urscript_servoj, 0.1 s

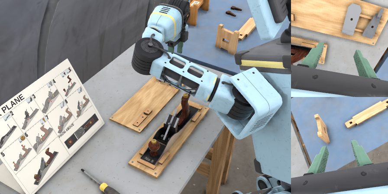R joints 126 81 -71 128 -98 80 41, 479 -358 267, 66 8 -75, 12 -99 0, 52. L joints 134 38 -93 98 -75 96 87, 505 182 189, 0 1 -100, 44 -90 -1, 68. Torso joints 406. Base. Camera -534 991 1025, 65 -42 -63, -54 -84 0
servoj([2.2026, 1.4106, -1.2353, 2.2276, -1.7164, 1.3974, 0.7136]) # right
rq_move(134) # right
servoj([2.3384, 0.6576, -1.6244, 1.7166, -1.3156, 1.6767, 1.5160]) # left
rq_move(98) # left
set_torso([0.406])
set_base([0.000, 0.000, 0.0000])

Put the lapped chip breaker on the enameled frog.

servoj([2.2033, 1.4093, -1.2353, 2.2280, -1.7171, 1.3987, 0.7153]) # right
servoj([2.3322, 0.6575, -1.6263, 1.7139, -1.3211, 1.6717, 1.5120]) # left
